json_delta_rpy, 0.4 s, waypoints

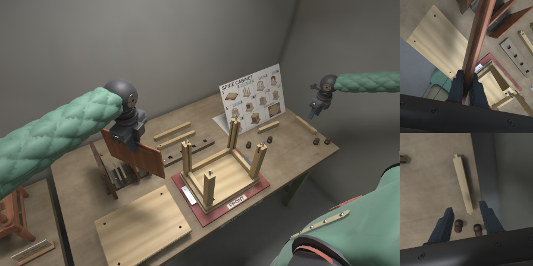R 599 -677 111, 0 0 -100, 1 -100 0, 46. L 645 281 401, 1 1 -100, 55 -84 0, 12. Base. Camera 128 362 998, 57 -36 -74, -53 -85 1

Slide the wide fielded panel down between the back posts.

{"right": {"position": {"x": -0.1, "y": -0.1, "z": -0.2}}, "left": {"position": {"x": -44.5, "y": -70.9, "z": 59.4}, "rotation": {"roll": -0.3, "pitch": 0.2, "yaw": 17.3}, "grip": 0.00}}
